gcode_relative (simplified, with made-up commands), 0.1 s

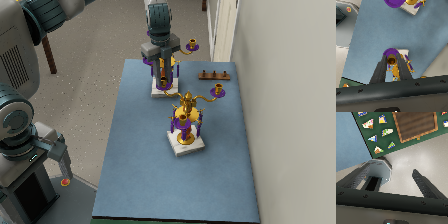R 478 -211 1180, 0 0 -100, 0 -100 0, 128. L 396 418 1008, 6 -1 -100, 47 88 2, 28. Base. Camera 893 -414 1821, -35 61 -71, 87 50 0

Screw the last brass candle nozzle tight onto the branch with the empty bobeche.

T2 G91 G1 X0.3 Y1.1 Z0.0 A-0.3 B0.1 C-0.2 S22.0
